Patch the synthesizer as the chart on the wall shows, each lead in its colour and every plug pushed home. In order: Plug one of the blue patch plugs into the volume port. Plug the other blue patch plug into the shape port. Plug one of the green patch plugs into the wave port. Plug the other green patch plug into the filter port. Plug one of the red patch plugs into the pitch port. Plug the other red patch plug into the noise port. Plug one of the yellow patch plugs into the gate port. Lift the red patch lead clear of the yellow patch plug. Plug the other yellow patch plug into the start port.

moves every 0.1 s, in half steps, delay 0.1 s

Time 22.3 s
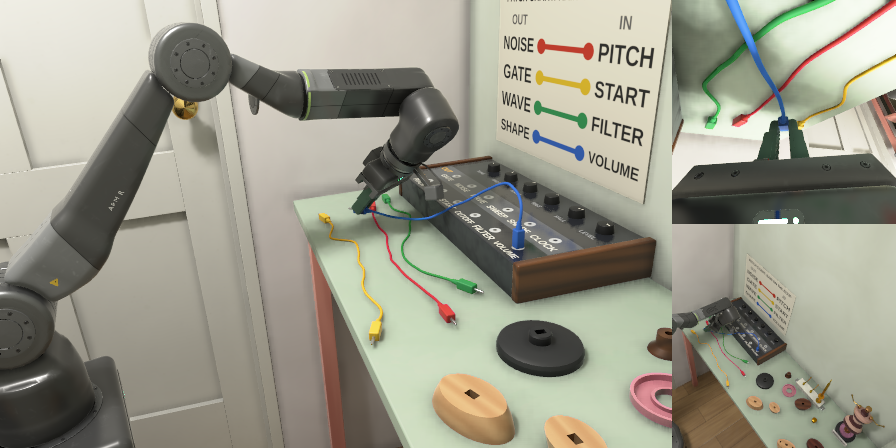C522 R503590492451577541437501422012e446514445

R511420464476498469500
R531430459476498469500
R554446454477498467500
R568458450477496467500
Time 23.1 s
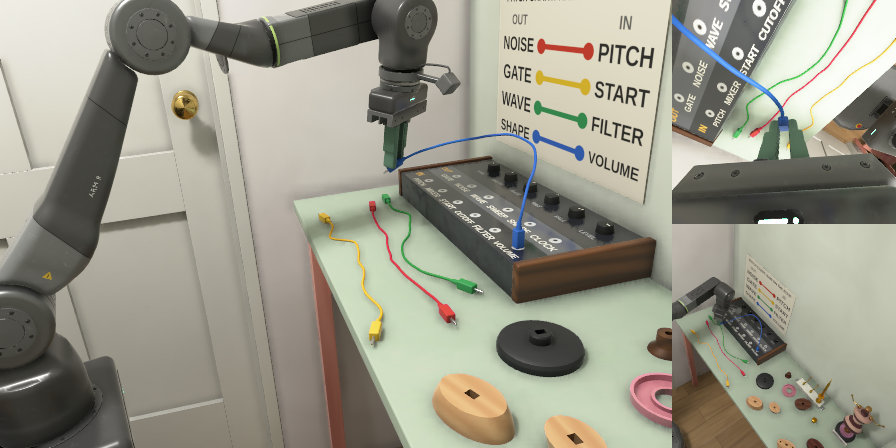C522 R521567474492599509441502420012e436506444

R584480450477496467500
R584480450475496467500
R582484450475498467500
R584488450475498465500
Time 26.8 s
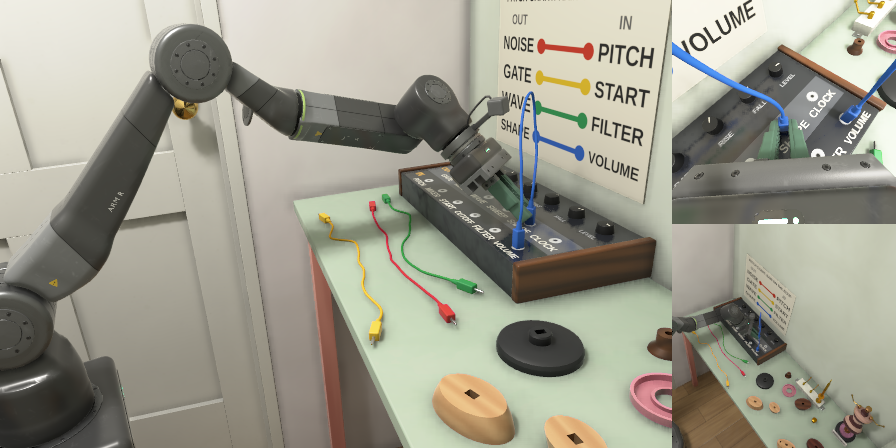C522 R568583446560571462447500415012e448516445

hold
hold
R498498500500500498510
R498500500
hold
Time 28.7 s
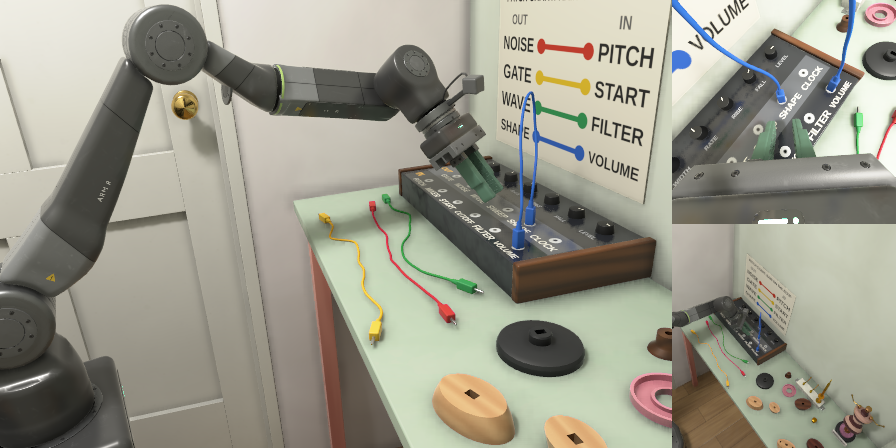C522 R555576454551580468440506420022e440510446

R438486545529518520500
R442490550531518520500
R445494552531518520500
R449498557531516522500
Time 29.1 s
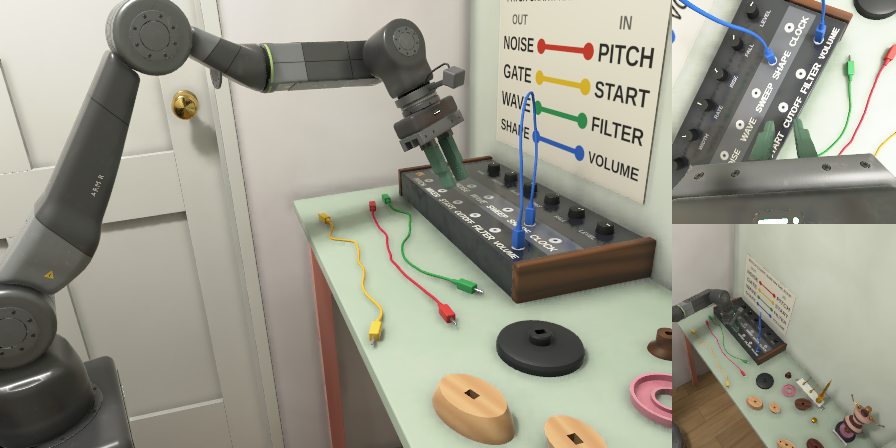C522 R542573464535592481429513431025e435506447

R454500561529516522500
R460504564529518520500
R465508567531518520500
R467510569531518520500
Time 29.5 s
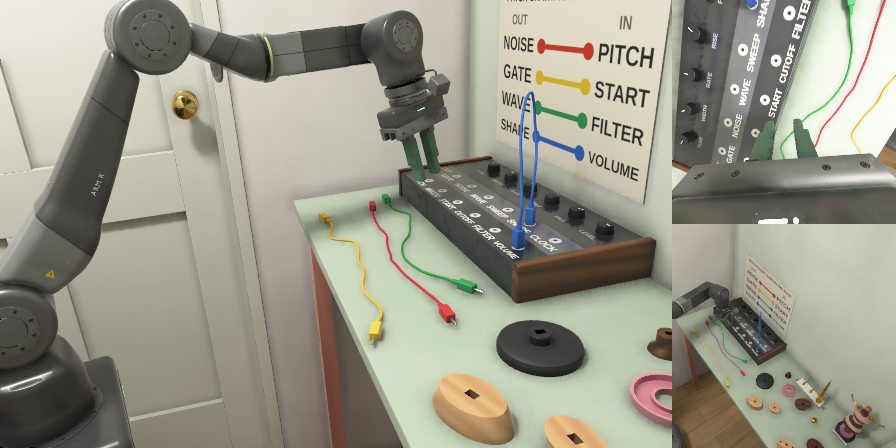C522 R533574478520598499419515444025e434506448

R471512569531516520500
R473512568531516520500
R475514570531518520500
R475516570531518520500
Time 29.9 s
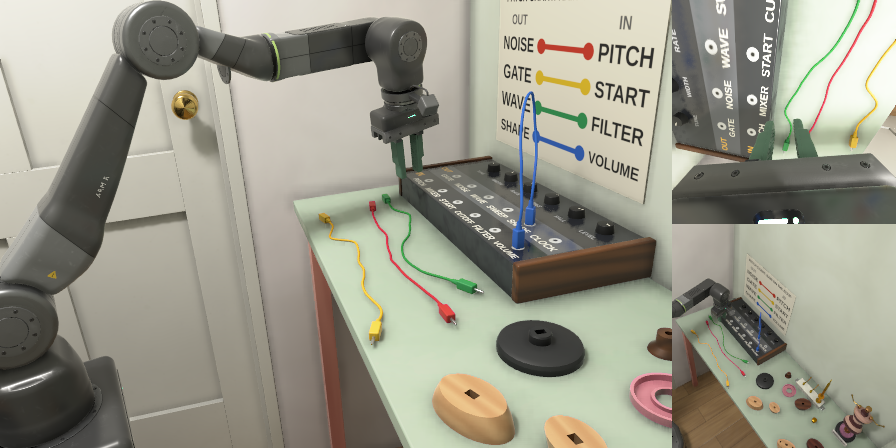C522 R526577495505597522409513460025e437509450

R475520570531516520500
R477522568531516520500
R477526566531518520500
R478530560529518518500
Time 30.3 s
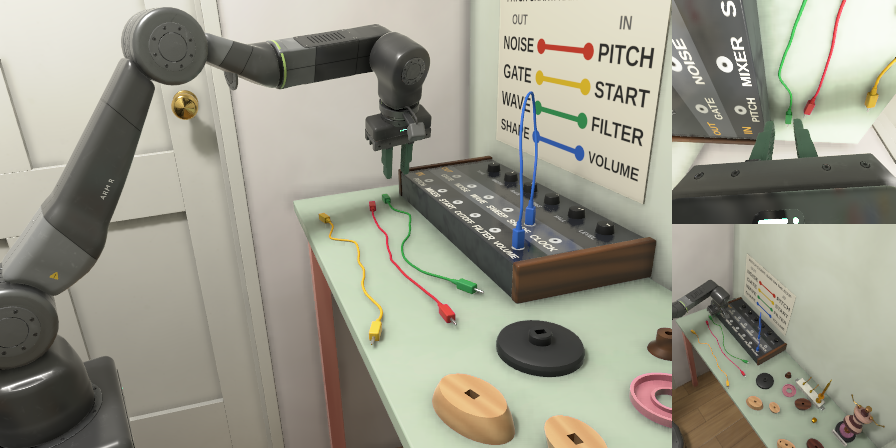C522 R522582510495590543404507474025e439511452

R481530551525514517500
R487522536520510511500
R491514521513506508500
R495504509506504503500
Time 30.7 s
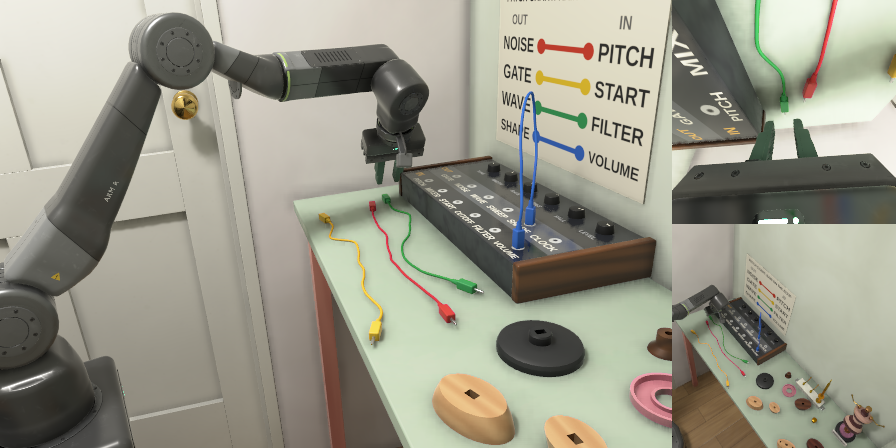C522 R519588518490582556402500483025e440512452

hold
R498498500
hold
R498502500500500500495
R498512500
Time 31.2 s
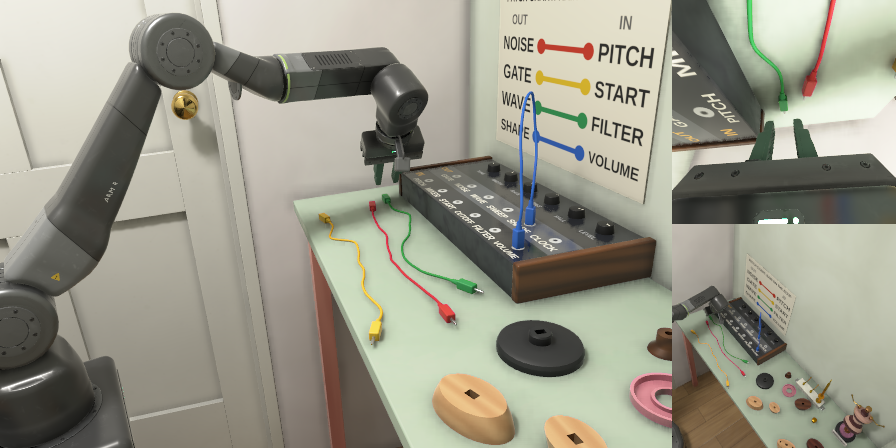C522 R519588519491582557401500484025e440512453

R496524501
R496536503
R497540505498498500500
R499532504
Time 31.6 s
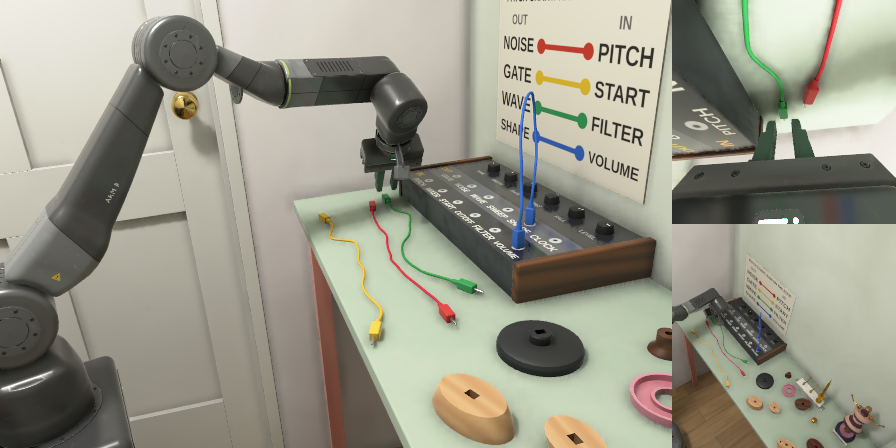C522 R518594519490582557401500483020e442514454

R498520502
hold
R498502498
hold
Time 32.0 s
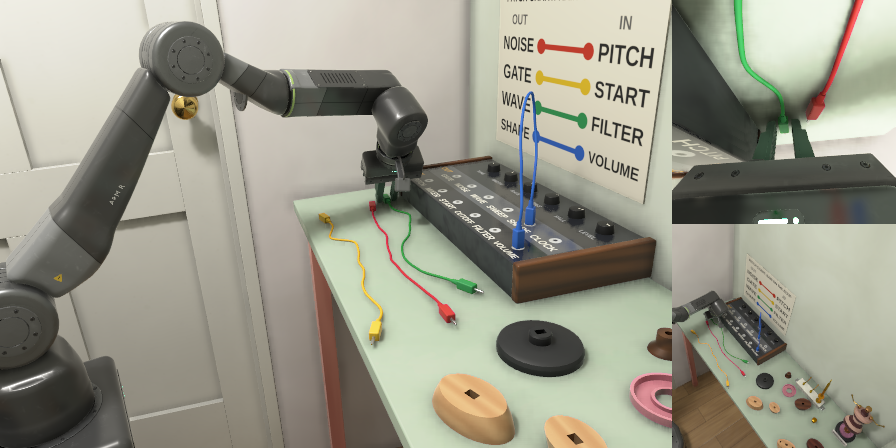C522 R518598520490582556402500483020e443515455

R498498498500500500480
hold
hold
hold
hold
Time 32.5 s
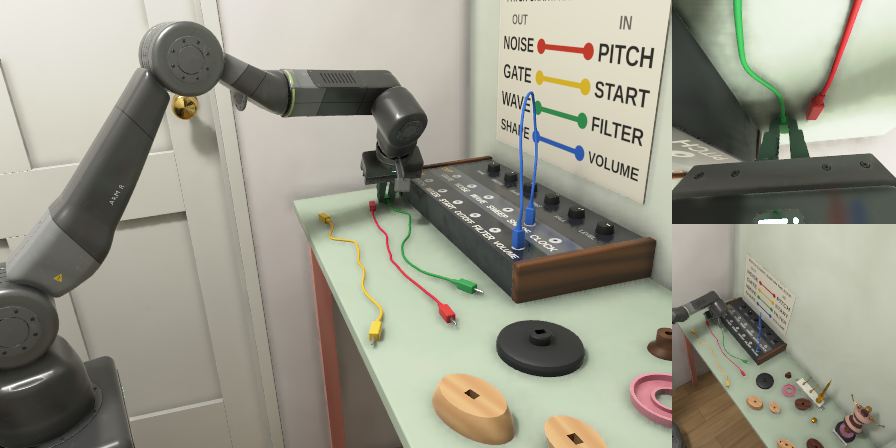C522 R518598520490582556402500483012e443515455

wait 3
R500494498500500498500
R497486496499498496500
R495474495495494493500
R495464493488490488500
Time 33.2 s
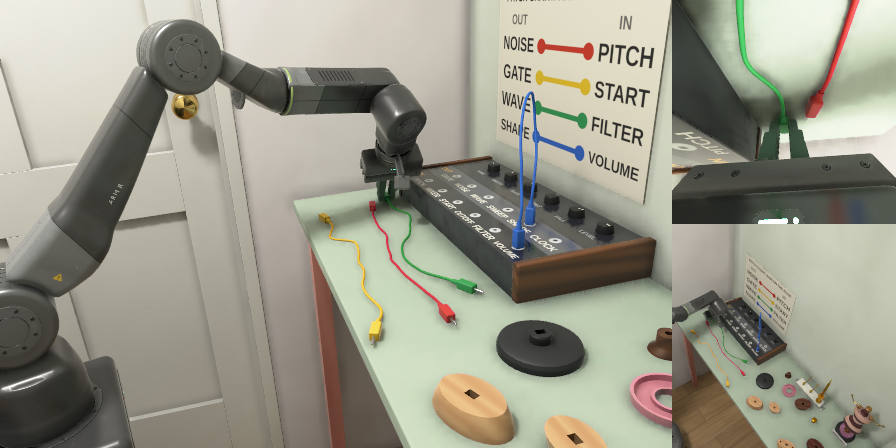C522 R518596519491583555402501482012e442514454

R498456488483486482500
R500452484481482478500
R505450481479480477500
R511452478478478475500
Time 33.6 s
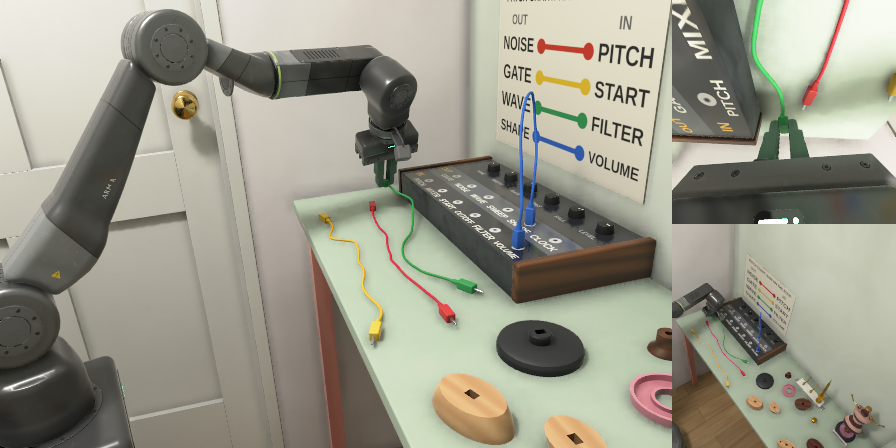C522 R518587517497590544405512470012e437511455

R518458473478478473500
R524462470478480473500
R530468470476480475500
R534474467476480475500
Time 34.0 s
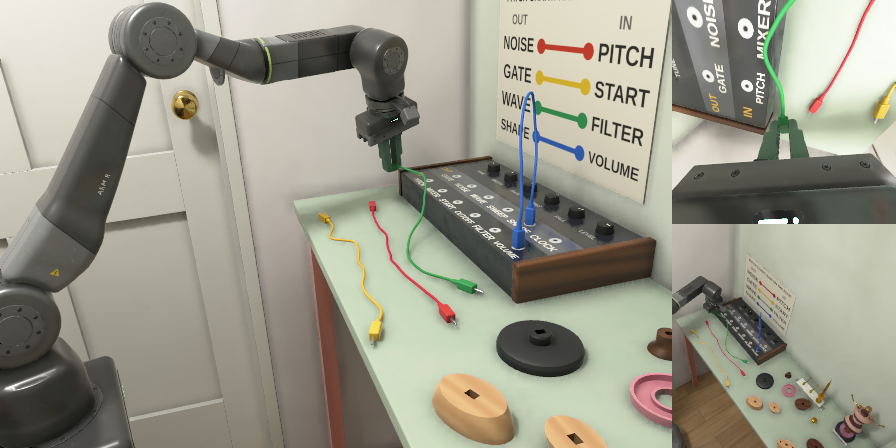C522 R523578510511596527416523451012e433509455

R536478467478478475500
R536476467478478475500
R538478467476480473500
R538482467478480473500
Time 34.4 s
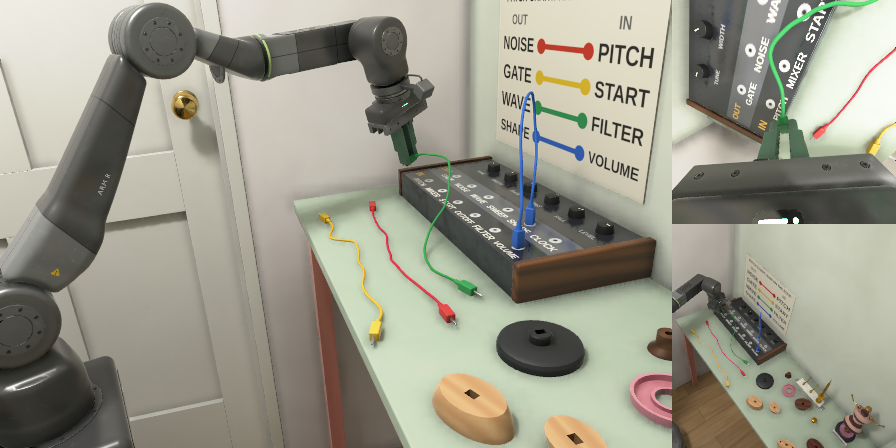C522 R531573504525596514430528434012e433509456

R537482465478478475500
R537482465478478475500
R538484467478480473500
R540486466478480473500
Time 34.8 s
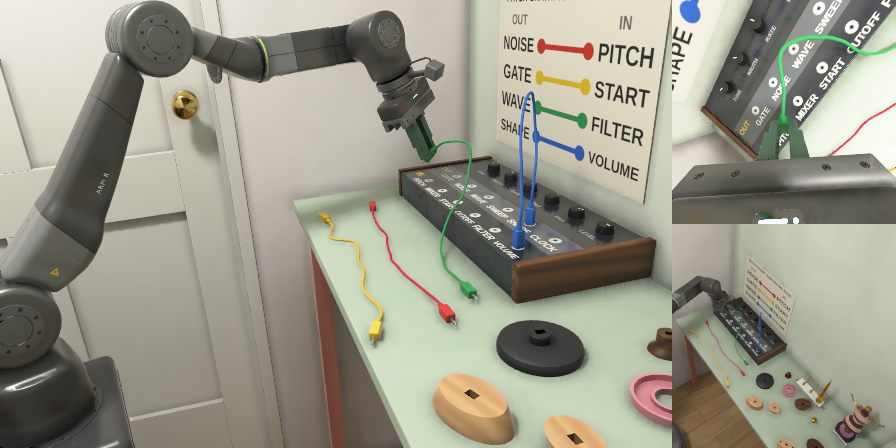C522 R539571497539592506445528421012e433508455

R539486464476480473500
R539486464476480475500
R539490464478478475500
R539494464478478475500
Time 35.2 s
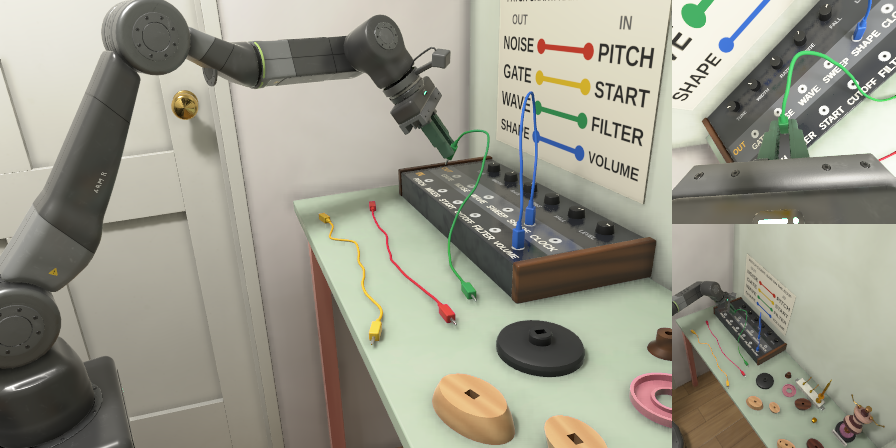C522 R549568489558582498466522409012e432507453

R537500465478478473500
R536508467478480473500
R532520469478480473500
R529530474478480475500
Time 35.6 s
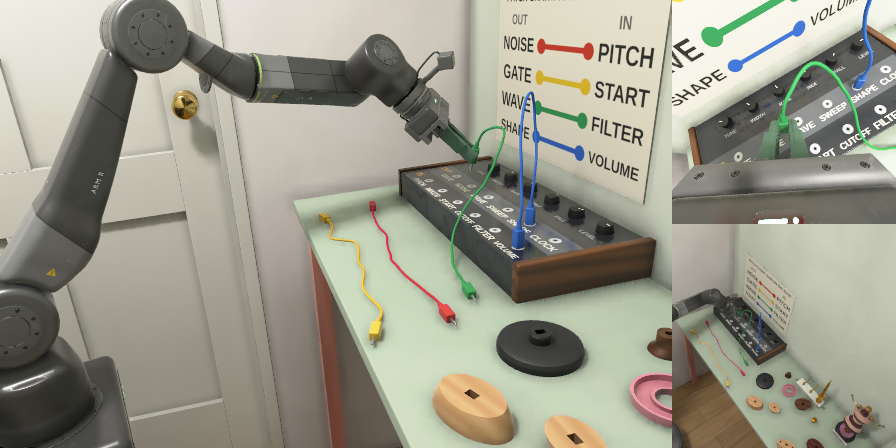C522 R556569483571570495482512403012e432506451

R519532479481482478500
R514530484485486482500
R507522491490490487500
R503516495495494493500
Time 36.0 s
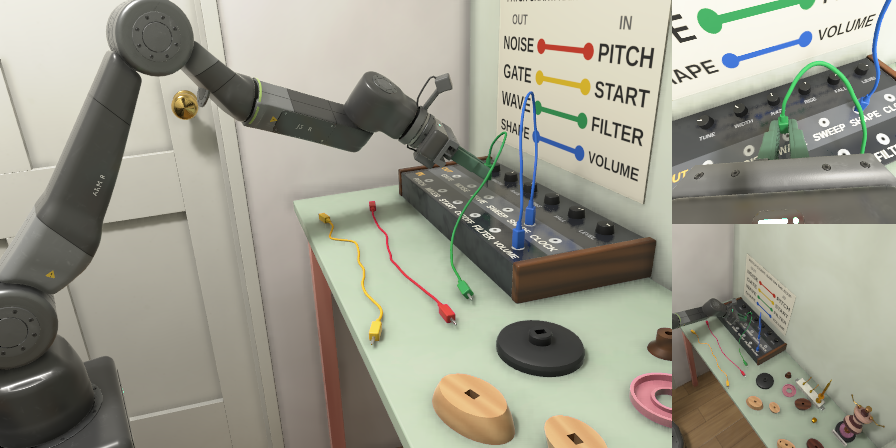C522 R560576479581558496495501400012e435507448

hold
R500500498
hold
hold
R498504498
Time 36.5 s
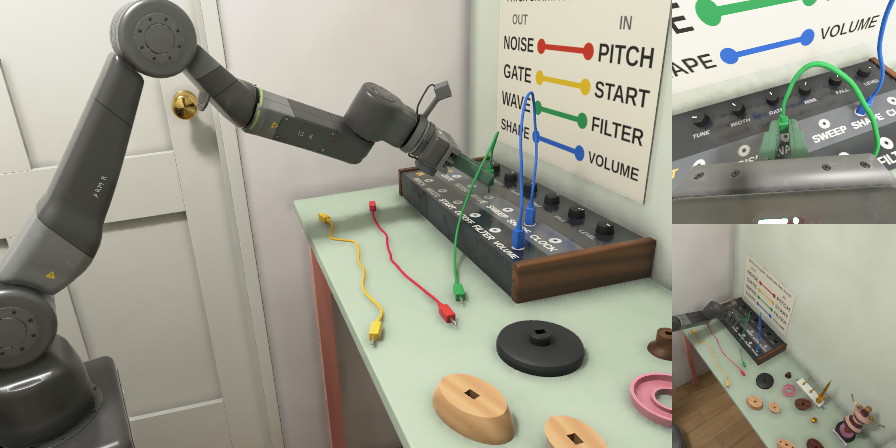C522 R561578479582556497496500400012e436507448

R498512498
R498518498
R498518500
R498518500
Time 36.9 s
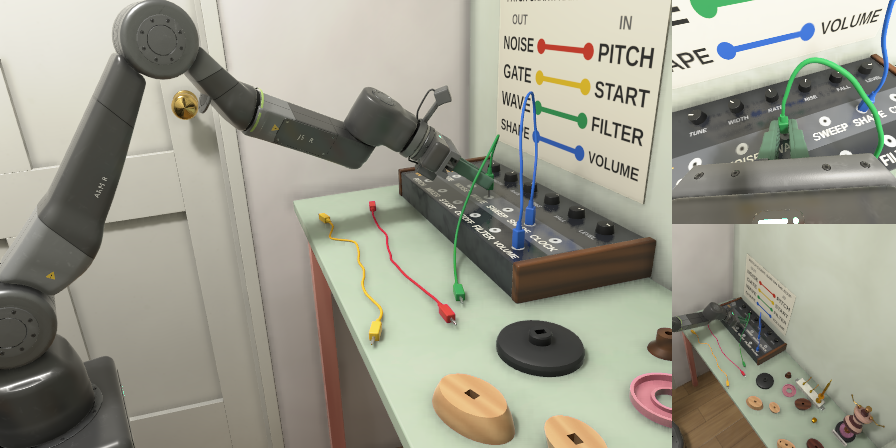C522 R561580479583556497496500400012e437508448

R500522500500500502500
R500526500
R500528500501498504500
R500526500501498506500
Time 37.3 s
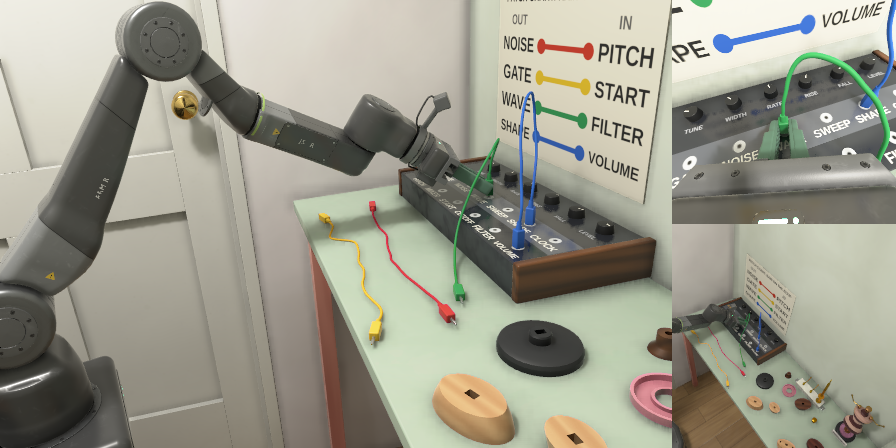C522 R560582479583556497496500400012e438509448

hold
hold
R500508500500500502500
R498496498
R498494498
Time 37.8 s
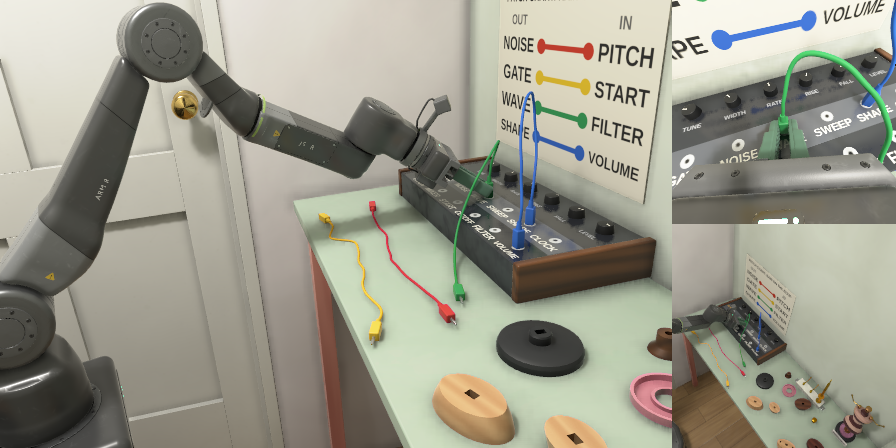C522 R560583479583556497497500400012e438509448

hold
R498494500
hold
R498494500500500498510
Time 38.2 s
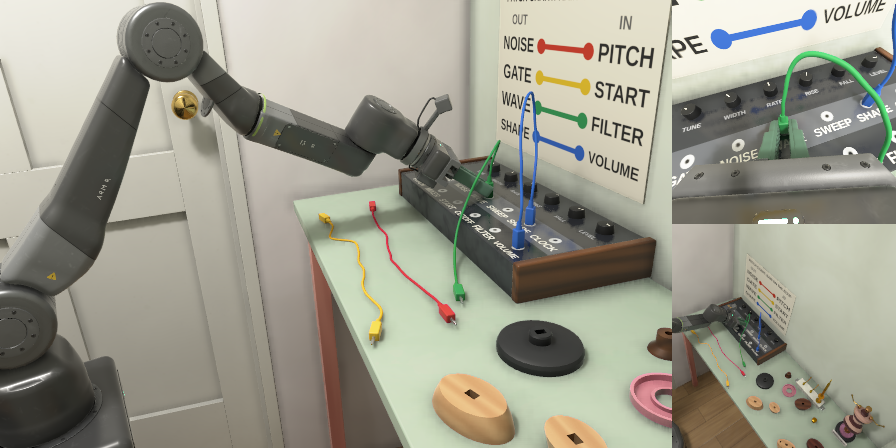C522 R561583479582557497497500400012e438509448

R498498500
R498500500
hold
hold
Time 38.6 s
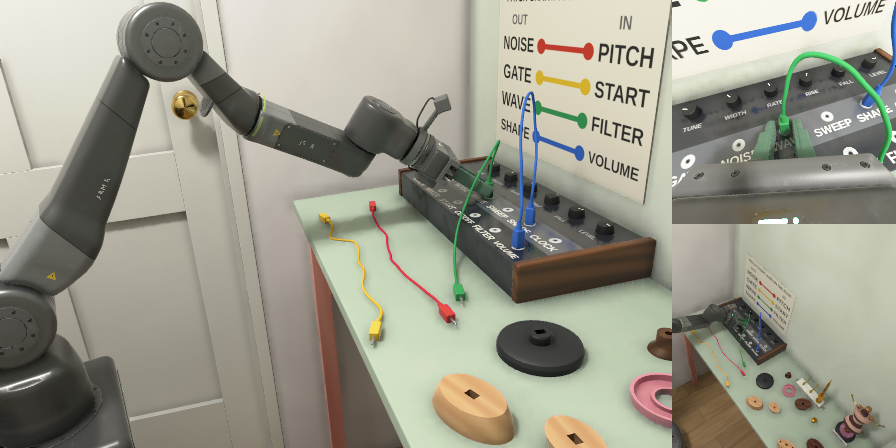C522 R560583479582557497497500400022e438509448

hold
R498498498
hold
R496496499
R492494499
R486488500
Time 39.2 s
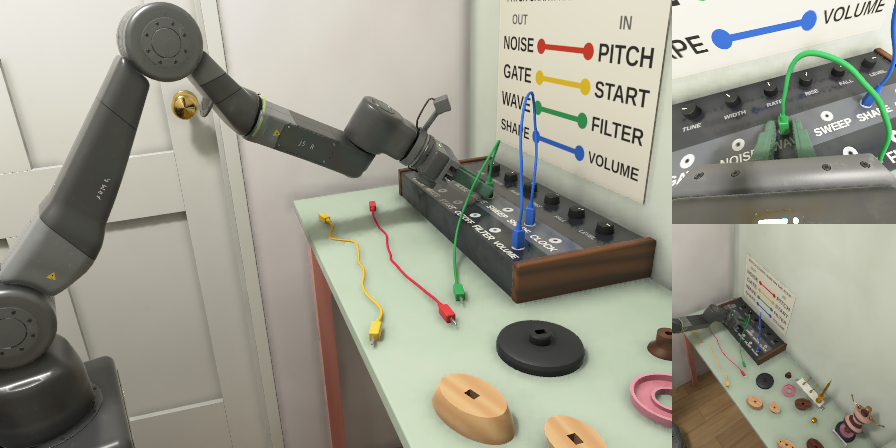C522 R560583479582557497497500400022e438509448

R474482502
R464478501498498502500
R456476500493492509500
R454476500486486516503
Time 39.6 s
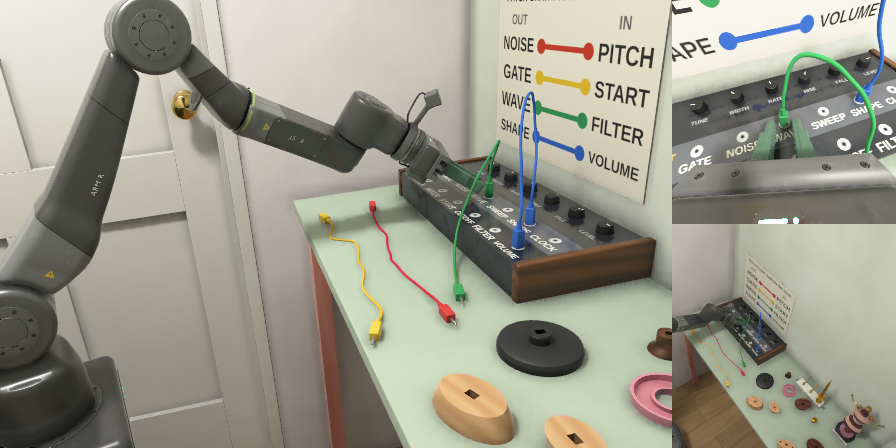C522 R554579479582558497498499400022e432504446

R452478501481482521500
R450480501479478523500
R449482495479478523500
R452484488477478525500
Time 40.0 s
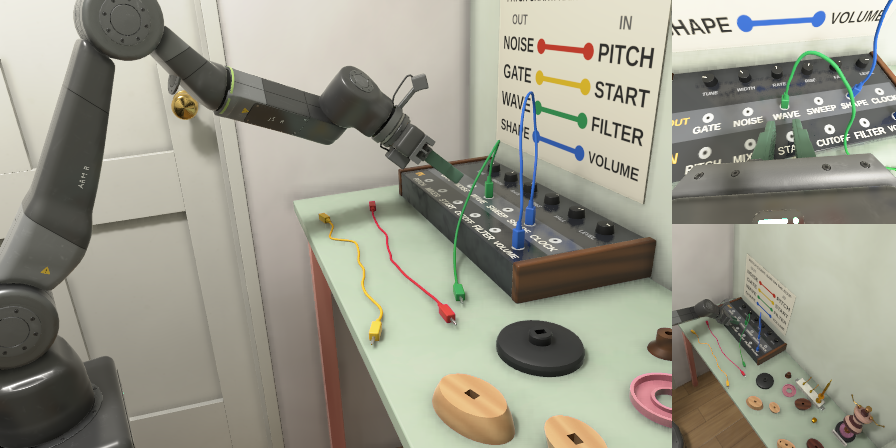C522 R544575479572569500513486402025e424499445

R457488478477476525500
R463492467477476525500
R472498455477476525500
R481502452477478525500
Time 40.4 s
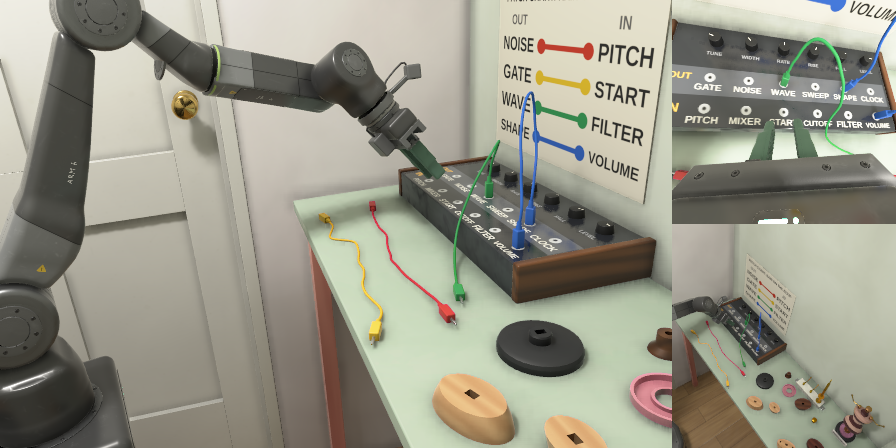C522 R536573474559581499533474409025e420496442

R489504447477478525500
R493504447477478523503
R497506446477476523500
R497508446477476523500
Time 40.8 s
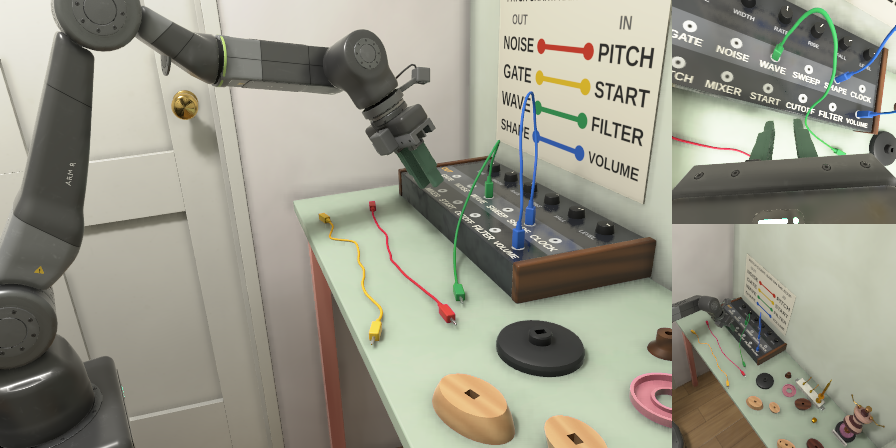C522 R534574463544589493553468421025e424497440

R499508446477478525500
R501506447477478525500
R503510447477478523500
R501510447479478523500
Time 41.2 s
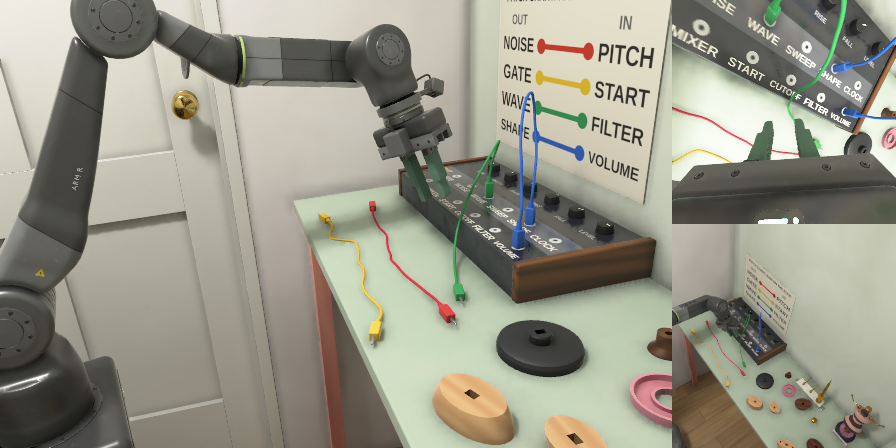C522 R534576451529594484571468438028e430501439

R501512445477478523500
R501512447477478523500
R501514449477478523500
R499512450477478523500
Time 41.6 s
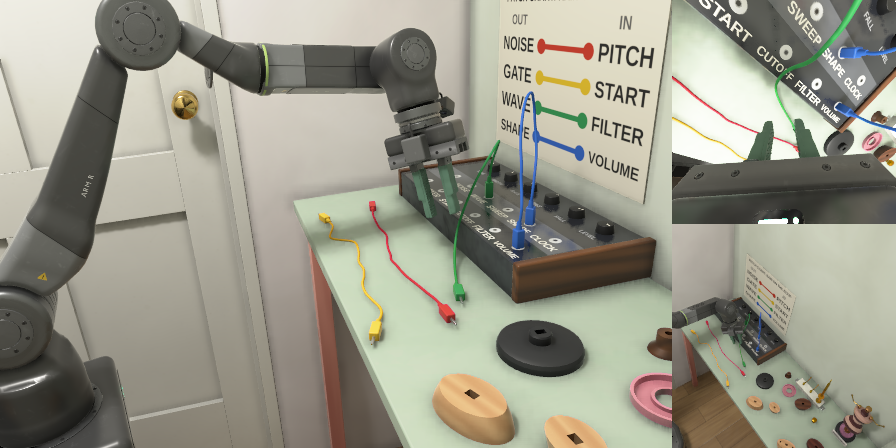C522 R535579440516595472585472456028e437505439

R499516450477478525500
R501520449477478525500
R501524451479476523500
R500526456479476523500
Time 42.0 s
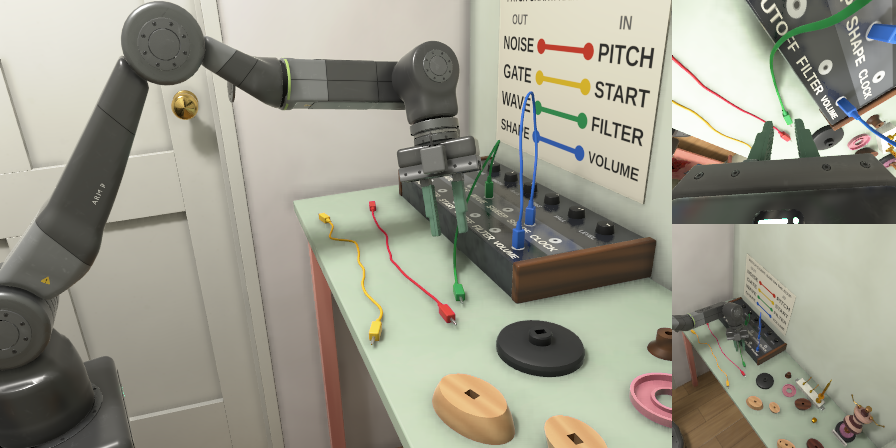C522 R535583431506592461594482472028e443509439

R500526458477478523500
R500528460479480521500
R500522470484484516500
R497512480489490510500
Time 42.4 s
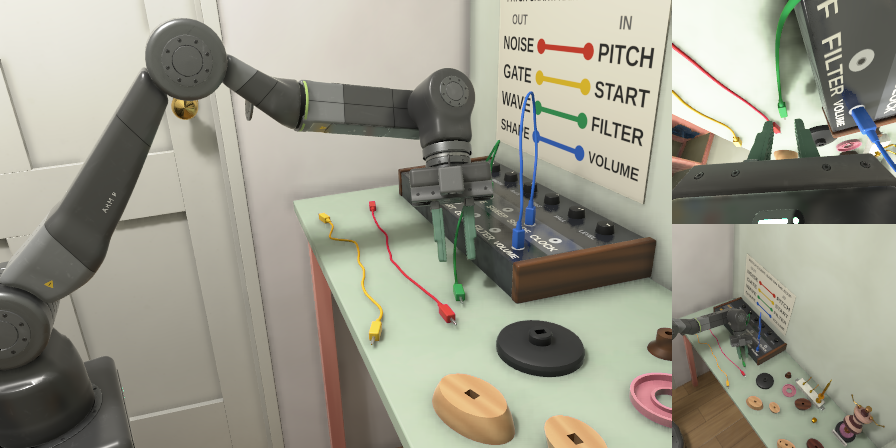C522 R536589421498584446600497492028e450515439

R497506492495496505500
hold
hold
R498498500
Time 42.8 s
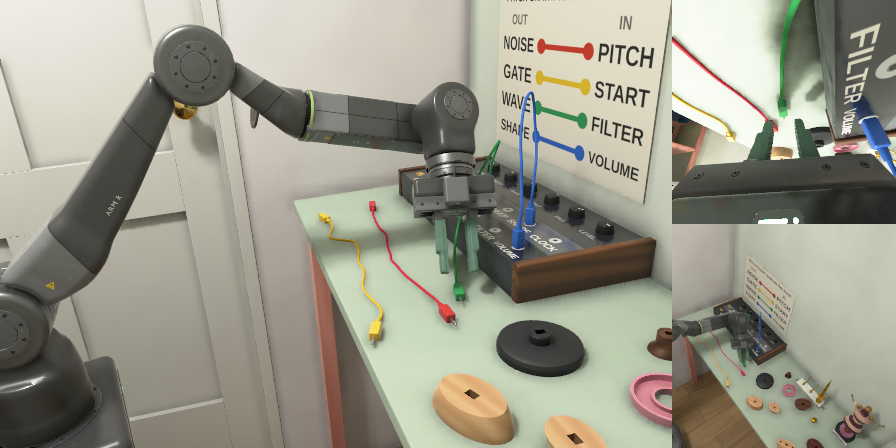C522 R535591419497582443600500495028e450516439

hold
R498504498
R498512498
R497524496
R497530496
R497526496
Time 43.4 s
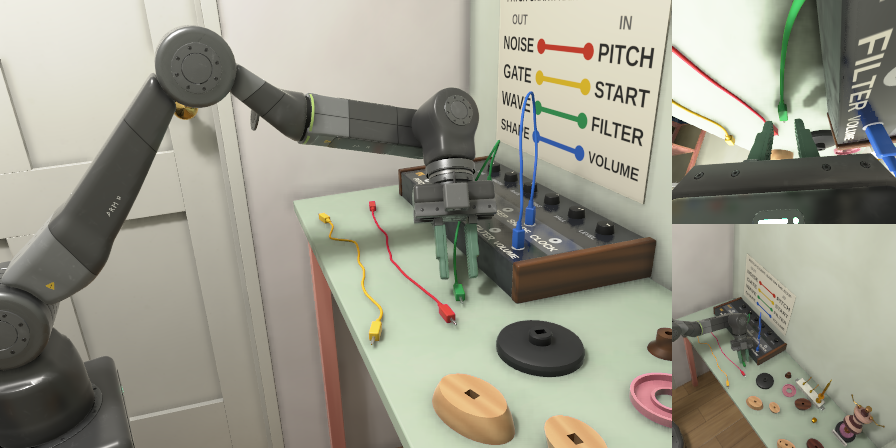C522 R535595418497582443600500495028e451517439

R498518498
hold
hold
R498498500500500500472
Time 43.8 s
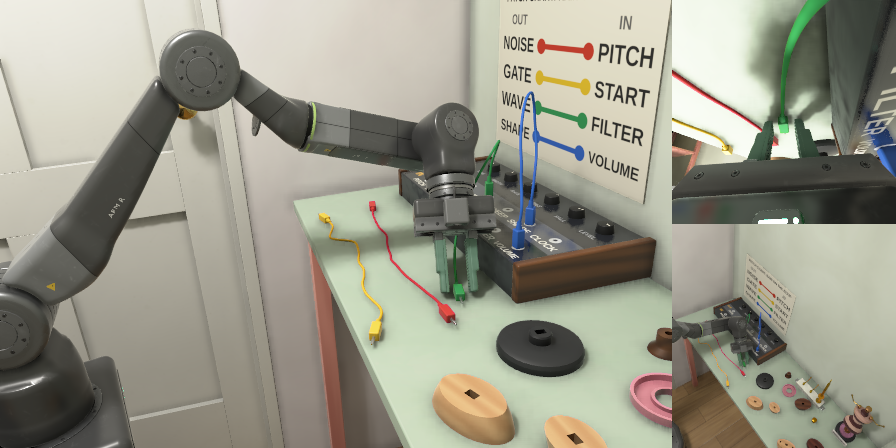C522 R535598418497582443600500495028e452518439

hold
hold
hold
hold
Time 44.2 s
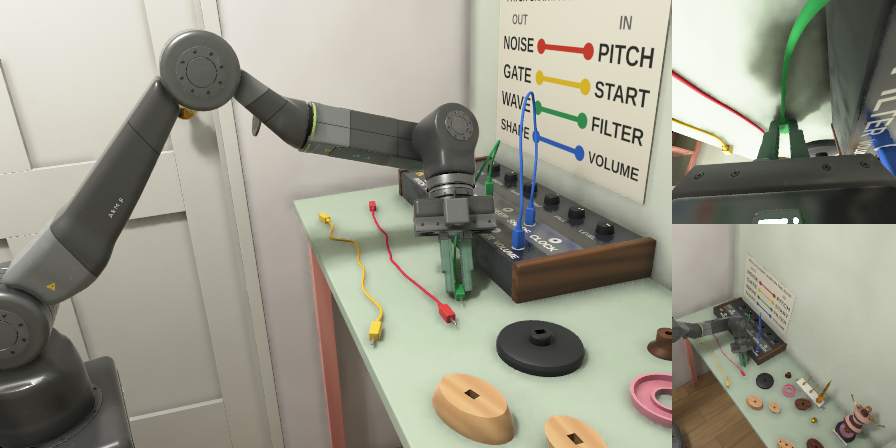C522 R535598418497582443600500495012e452518439

hold
R496494501502500498500
R494488501504500497500
R490478499507504495500
R488468500513508490500
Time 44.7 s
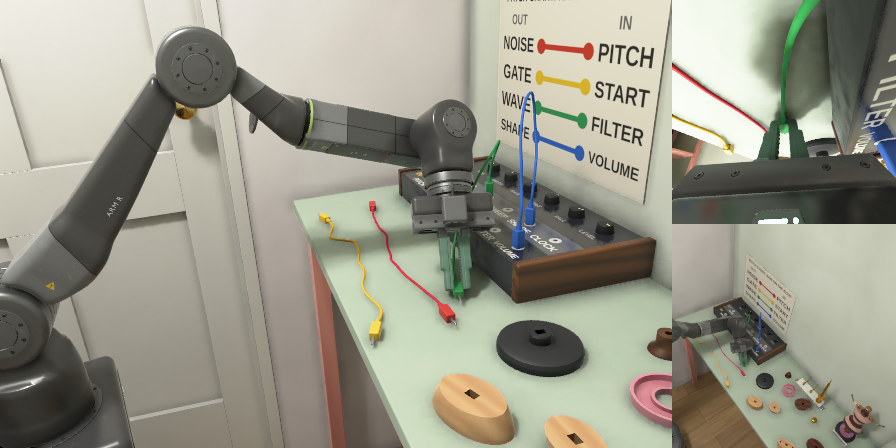C522 R534596418498584445600499494012e450516438

R484458500520512487500
R482452500526516484500
R482448502530518482500
R485448506530518480500
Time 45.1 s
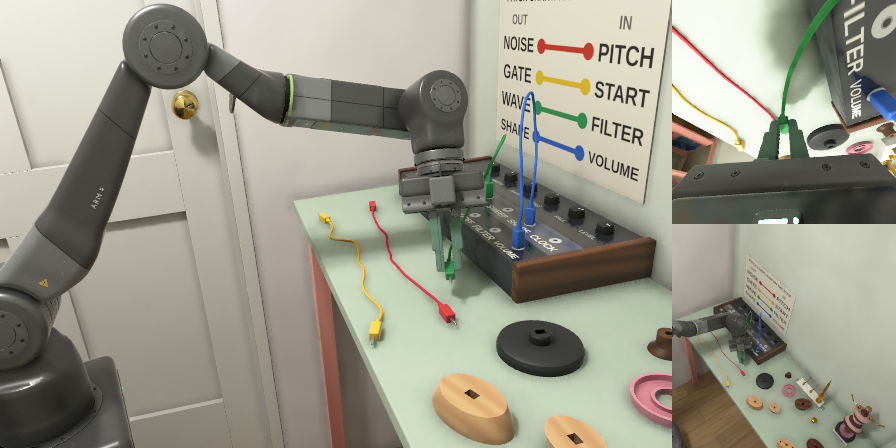C522 R532588418502591458598491484012e444509435

R489448508530518480500
R495448511532516481500
R502450516532516481500
R508452517530518482500
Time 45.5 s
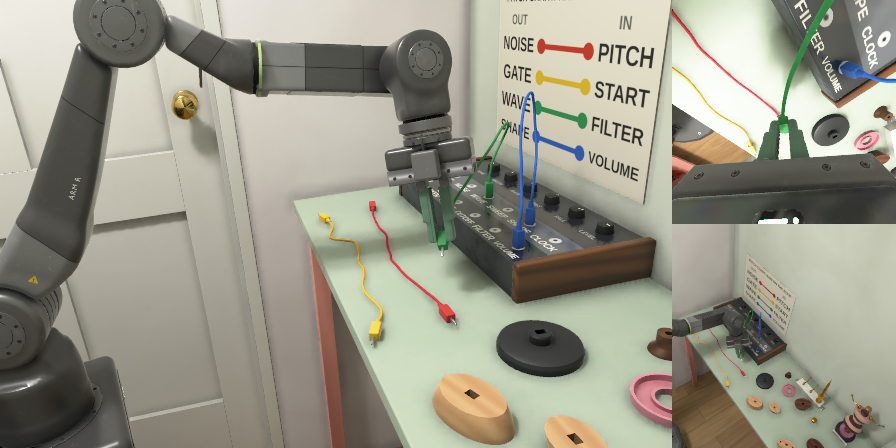C522 R530577420511597479593482469012e434501429

R515456520530518482500
R521458523530518480500
R526464525531518479500
R528466528531518479500
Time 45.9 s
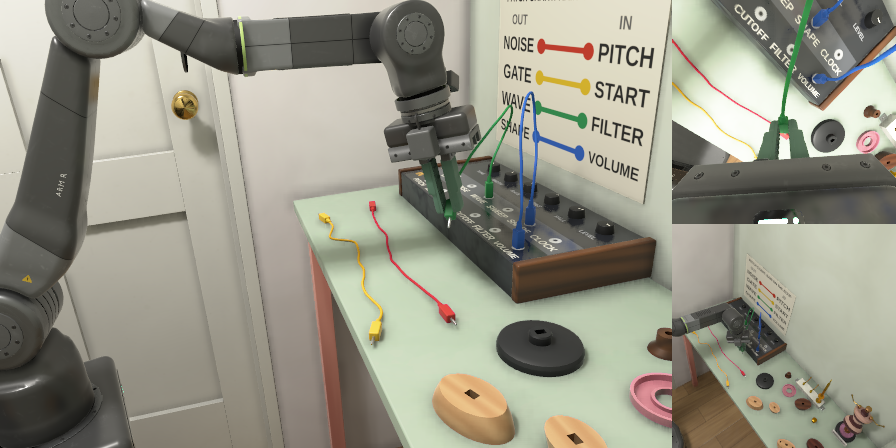C522 R535568425525597501584479450012e428497425

R532470530530516480500
R534476530530516480500
R534484530531518479500
R535490532531518479500
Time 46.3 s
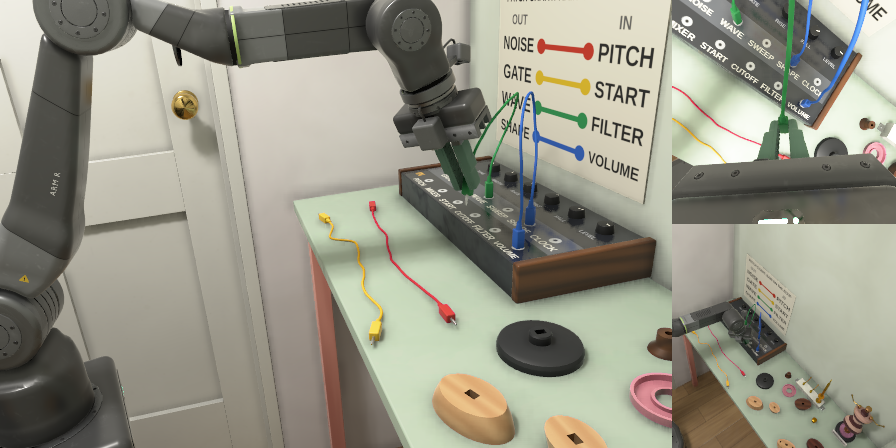C522 R542563431538591516575479437012e427497424

R535498532530518482500
R532508530530518482500
R526520527530518480500
R521530523530516480500
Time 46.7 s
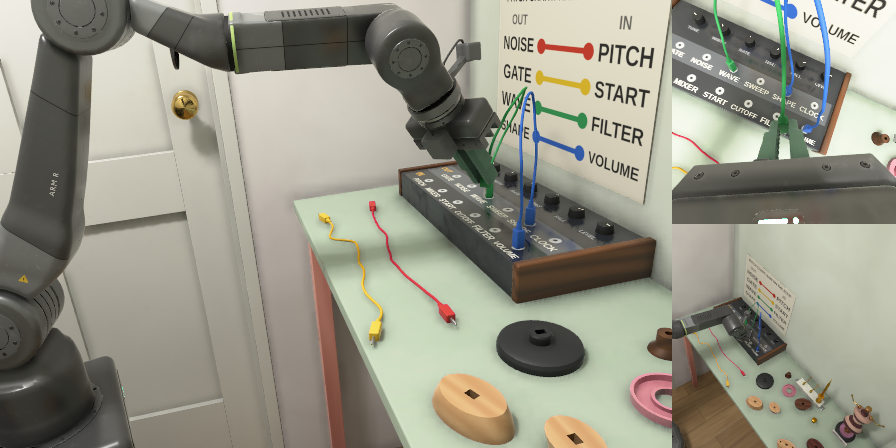C522 R550565438555578530561487422012e427496423

R517538520530516480500
R512542516530516480500
R508540513526514482500
R505534507520512487500
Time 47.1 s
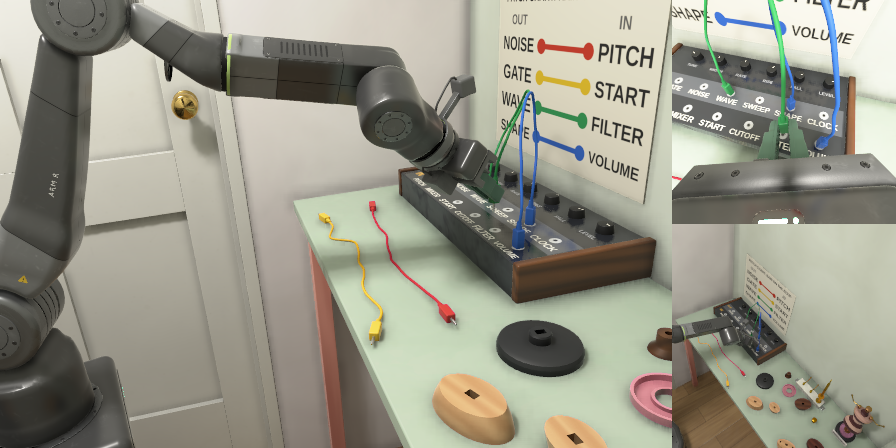C522 R553572442567564537552495415012e427497423

R503524504513508492500
R499514504506504497500
hold
hold
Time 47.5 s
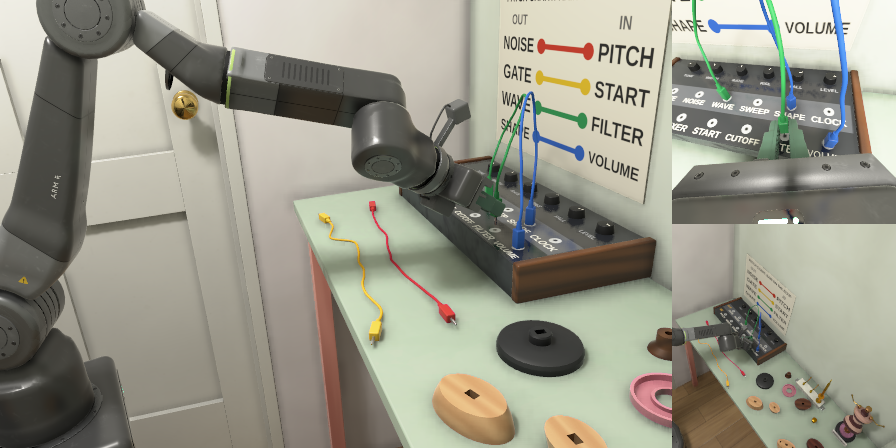C522 R554577443572557538547500412012e429498422

hold
R498502500
R500506500502500498500
R500512500
R498514500
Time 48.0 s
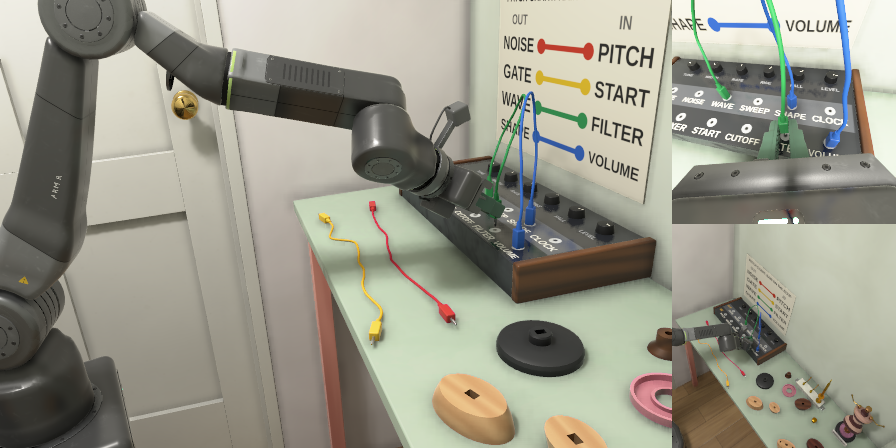C522 R554579443573557539547500412012e430498422

R496516501
R496518501
R500524500498500502500
R500524500
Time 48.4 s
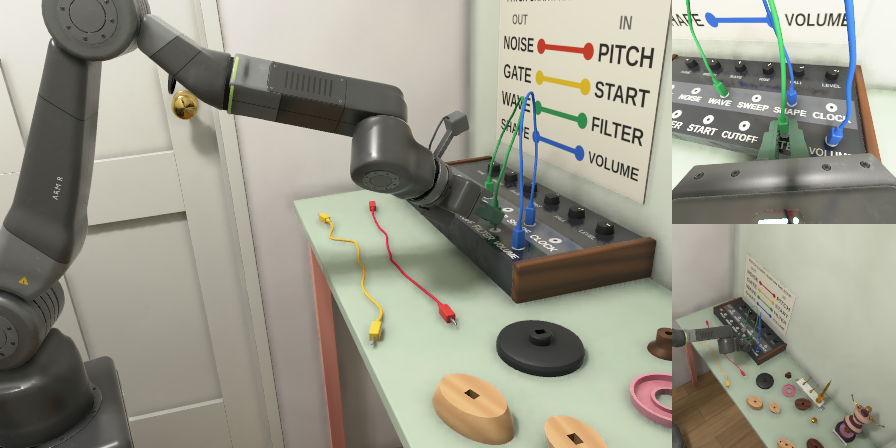C522 R554581443573556539547500412012e431498422

R500524502499500504500
R500528502
R500528502497500506500
hold
